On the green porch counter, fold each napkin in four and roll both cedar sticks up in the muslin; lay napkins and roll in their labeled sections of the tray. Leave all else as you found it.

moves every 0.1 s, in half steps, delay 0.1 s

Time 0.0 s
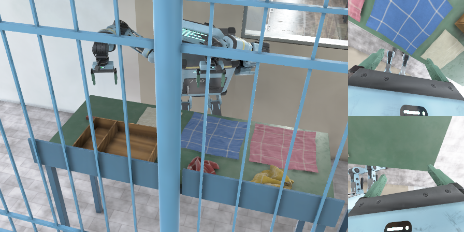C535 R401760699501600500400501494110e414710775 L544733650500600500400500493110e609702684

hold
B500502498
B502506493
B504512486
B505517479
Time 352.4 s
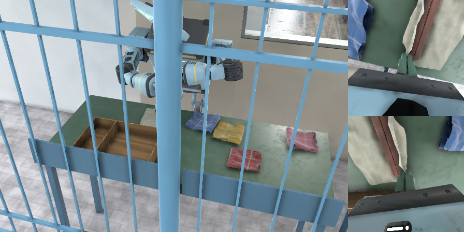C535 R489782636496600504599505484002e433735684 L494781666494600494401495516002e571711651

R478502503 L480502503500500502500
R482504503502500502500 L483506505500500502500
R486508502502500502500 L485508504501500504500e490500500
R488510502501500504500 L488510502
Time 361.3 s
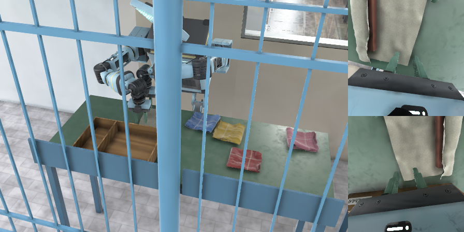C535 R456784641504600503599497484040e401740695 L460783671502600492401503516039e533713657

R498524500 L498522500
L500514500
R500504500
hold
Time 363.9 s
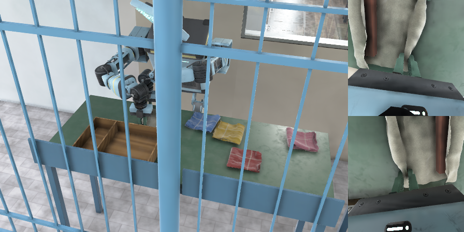C535 R458790641504600503599497483013e403743695 L463789671502600492401504516012e534717656

R510506498500500500494 L510504496500500500494
R508504499502500500495 L508504497
hold
R502506500
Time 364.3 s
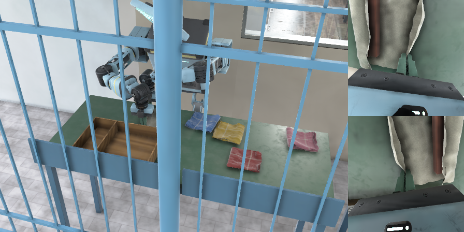C535 R460790641504600503599497483002e404743694 L464789671502600492401503516003e535717656

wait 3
R502496500 L502496498
R502486500500498500500 L504486497
R504478499 L504478499500500498495
R506476499 L506476499
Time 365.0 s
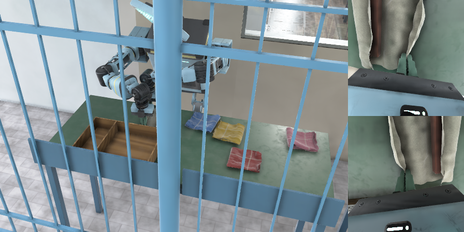C535 R460788640504600504599497484002e404743694 L465788670502600493401503516002e536716655

R506476499498500498500 L506476499500498498500
R506476499 L508476499
R510474498 L510474498
R514474498 L514474498
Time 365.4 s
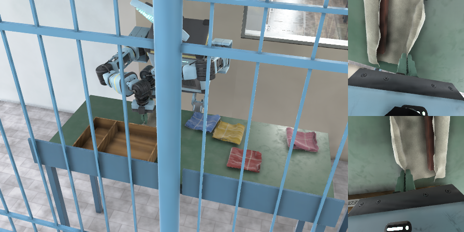C535 R461783640505600502599496484002e405741693 L466783670503600492401505516002e537713656

R516474498 L515474496500500498500
R518476497500500498500 L517476495
R522476497 L522476497
R525476494 L526476496500500498500
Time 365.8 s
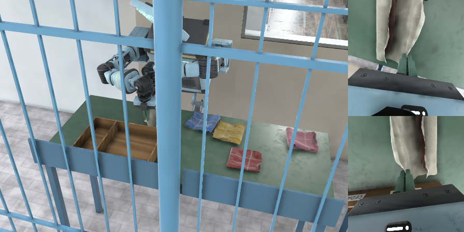C535 R464778640505600502599495484002e407738692 L469777670504600492401505516002e541710655

R529478493 L528480496e528480498
R532482495500500498500 L529482493
R534486495 L534486495500500498500
R534490495500500498500 L536490494
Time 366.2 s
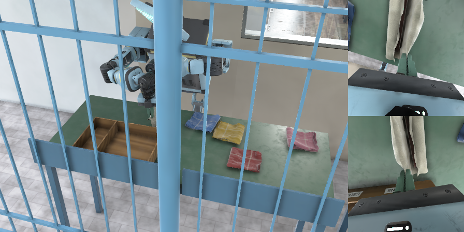C535 R470773639506600502599495484002e412735689 L475773669505600492401506516002e546707655

R536492494 L535492492
R535496492 L535494492
R535500492 L536498494500500498500
R536504494 L534504495
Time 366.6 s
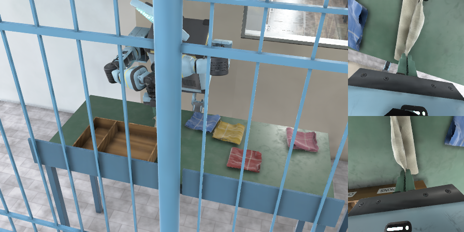C535 R478771638507600502599494484002e419734687 L483771668505600492401507516002e554706654

R532508495 L532508495
R530510495e521496495 L530510495
R526514496500500498500 L526514496e526500498
R524516496 L524516496
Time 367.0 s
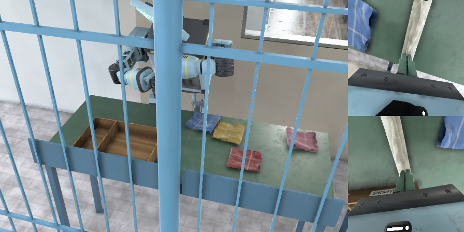C535 R485773637507600502599494484002e425734685 L490772667506599492402507516002e560706653

R520518497 L519518495
R518518497 L518520497
R514520496 L514520498
R512522498 L512520498
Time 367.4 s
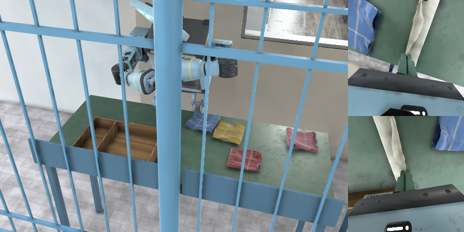C535 R490776636507600502599493484002e428735685 L495776666506599492402508516002e564708652

R510522498 L510520498
R508520499 L508520499
R504512499 L504512499
L502504500
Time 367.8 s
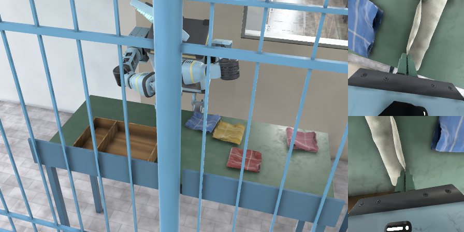C535 R492781635507600502599493484002e430738684 L497780665506599492402508516002e566710651

hold
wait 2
R502504500 L502504500
R504508499 L504508499
R504510499 L504510499
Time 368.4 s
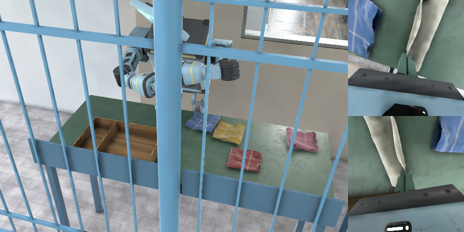C535 R492782635507600502599493484002e430738684 L497781665506599492402508516002e566711651

R502510500 L502510500
R502512500 L500512500
R500512500 L500512500
R500510500 L498512500
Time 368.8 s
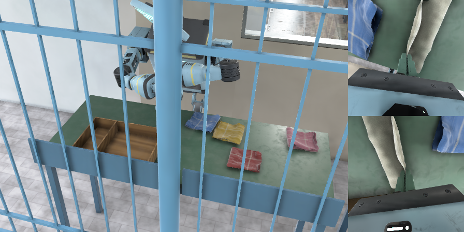C535 R493784635507600502599493484002e431740685 L498783665506599492402508516002e567712651

R498508500 L498510500
R498508500
hold
hold
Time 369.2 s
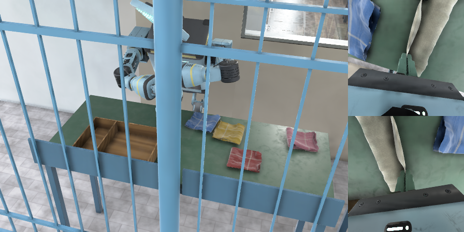C535 R492786635507600502599493484002e430741685 L497785665506599492402508516002e566713651

R500500500
R502500500500500500510 L502500500500500500510
R504500499500500500508 L504500499500500500508
R508500499500500500513 L508500499500500500509
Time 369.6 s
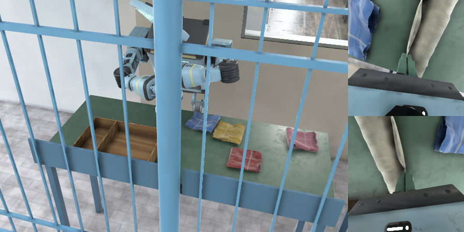C535 R492786635507600502599493484003e431741685 L497785665506599492402508516007e566713651

R510500498 L510498498
R510498498500500500506 L508498499500500500506
R508498499 L508500499
R506500499500500500507 L508500499500500500507
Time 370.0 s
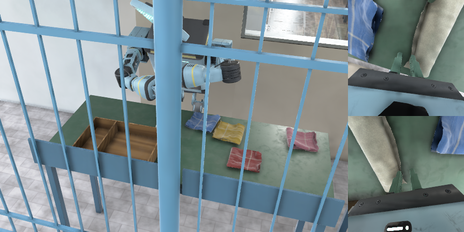C535 R494786635507600502599493484022e432740684 L499785665506599492402508516022e568713651

R508500497 L508500499
R508500499500500500507 L508498499500500500507
R508498499 L508498499
R508500499 L506500499
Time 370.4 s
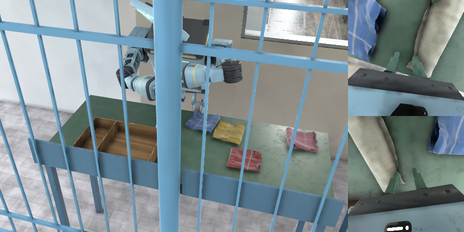C535 R496786635507600502598493484036e434740684 L501785665506599492401507516036e570713651

L504500499
hold
hold
hold
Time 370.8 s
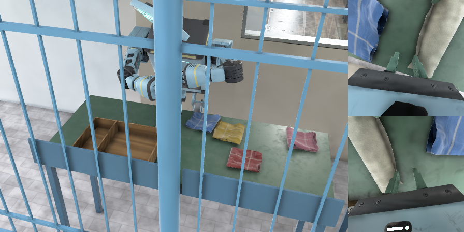C535 R497786635507600502599493484036e435740684 L502785665506599492402507516036e571713651

R500490500500500502503 L500492500500500502503e503488504
R500480498501500504508 L500484500501500504508
R500476500 L498480500501502504500
R497480505501500504507 L494482501499502504507
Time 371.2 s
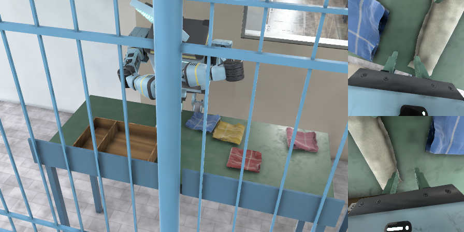C535 R497783634506600503599495484044e436739684 L502783665504600492401506516044e572711651

R486484514 L484484502499500504500
R477488522503500504506e476488502 L474486504497500507506
R471492521503500504500 L468490505
R472496515501500504504 L468496505499500504504
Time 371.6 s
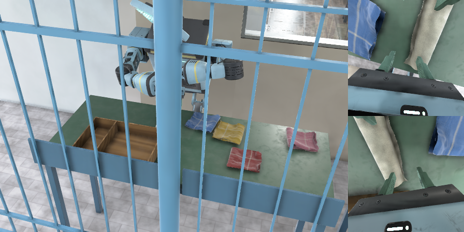C535 R493780638503600504599498484057e433737684 L498779665501599490401502516057e571710652

R473500510 L473502506
R475502508502500502503 L474502504500500502503
R474504504502500502500 L474502504500500502500
R478504501500500502500 L478504503
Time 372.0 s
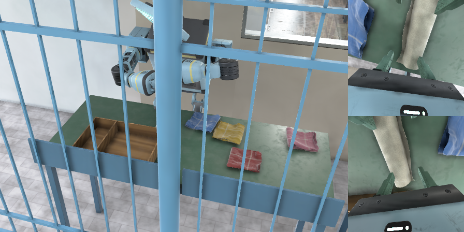C535 R488780640501600504599499484064e427737685 L492780666499600490401501516064e566710651

R486502500 L486502502
hold
hold
hold
R496502501 L498502500
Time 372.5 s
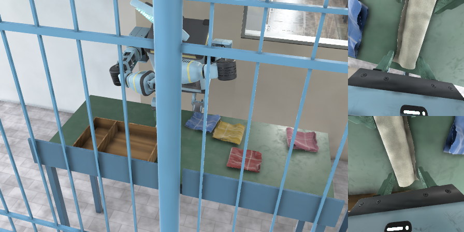C535 R485780640501600504599500484064e425737685 L489780667499599490401500516064e563710651

R492504501500500500503 L492504503500500500503
R490504502 L490506504
R490504502 L490506502
R490506502 L490506502
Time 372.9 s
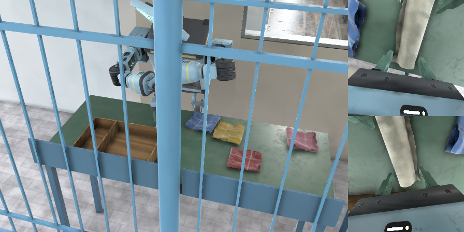C535 R484781640501600504599500484067e424737686 L488781667499599490401500516067e561711651

R490508502 L488508502
R488510502 L488510502
R488512502 L488510502
R490512502 L490512502
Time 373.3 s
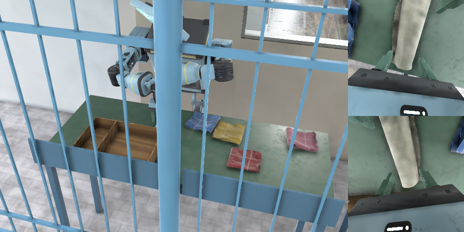C535 R482782640501600504599500484067e422739686 L486782667499599490401500516067e559712651

R490512504 L492512501
R490512502 L492512501
R492512501 L490512502
R494512501 L492512501
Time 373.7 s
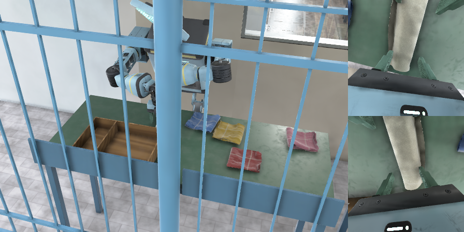C535 R479785641501600504599500484067e420740687 L484785668499599490401500516067e556713651

R494510501 L496510501
R496510501 L496510501
R498510500 L496508501
L498506500
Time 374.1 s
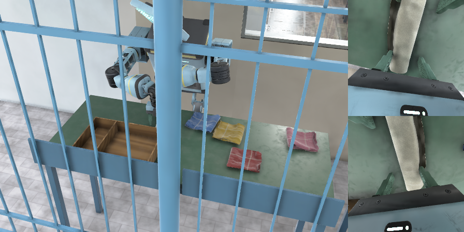C535 R478787641501600504599500484067e418741688 L483787668499599490401500516067e555715651

L500502500
hold
hold
R502500500500500500495 L504500499500500502495
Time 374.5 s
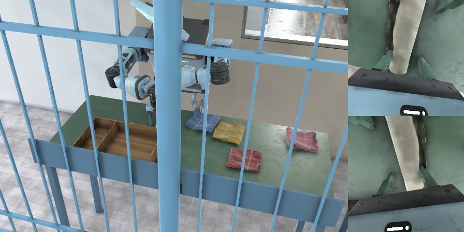C535 R478788641501600504599500484067e418742688 L482788668499599490401500516067e554715651

R506500499500500500488 L506500499500500502489
R508500499 L508500499
R508500499500500500494 L508500499500500500493
R506500499 L506500499
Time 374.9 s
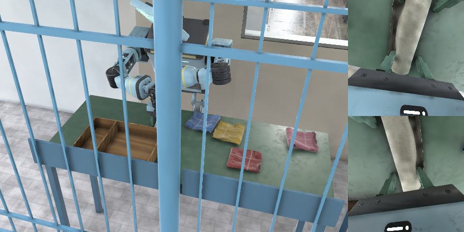C535 R479788641501600504599500484050e419742688 L484788668498599490401499516050e556716651

R506500499500500500494 L506500499500500498494
R506500499 L508500499e504490501
R506500499 L508500499500500500500
R506500499
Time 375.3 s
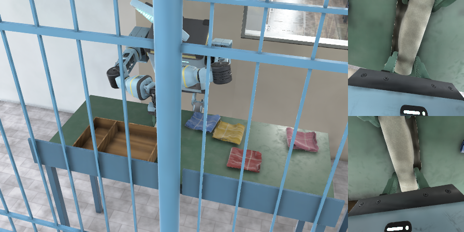C535 R480788641501600504599500484043e420742687 L485788667498599490401500516043e557715651

hold
hold
hold
R500500500500500500490 L500500500500500500490
R500500500500500500490 L500500500500500500490
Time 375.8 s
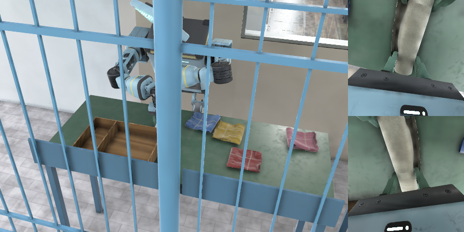C535 R481788640501600504599500484043e421742687 L485788667498599490401500516043e558714651

R500500500500500500490 L500500500500500500490
R498504500500500502490 L500502500500500500490
R496508501502500502490 L498504500500500500490
R500508500 L500508498500500500490
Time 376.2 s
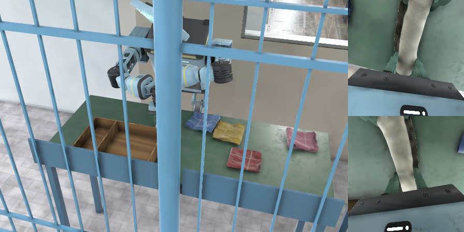C535 R481787640500600504599500484037e421741687 L485787668498599490401500516037e558714651

L502508498
hold
hold
hold
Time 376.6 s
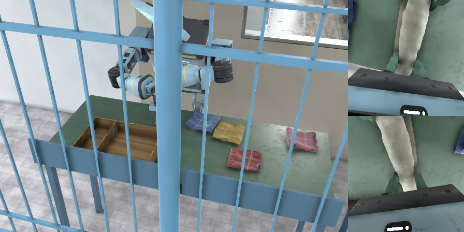C535 R482787640501600504599500484037e422742687 L486786667498599489401500516036e558713651

hold
hold
hold
hold
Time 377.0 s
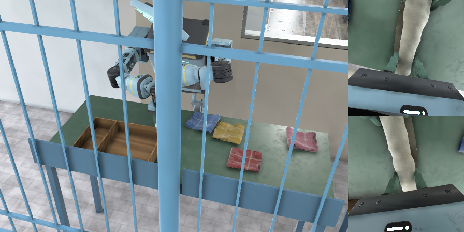C535 R481787640500600504599500484037e421741687 L485786668498599489401499516036e558714651

hold
hold
hold
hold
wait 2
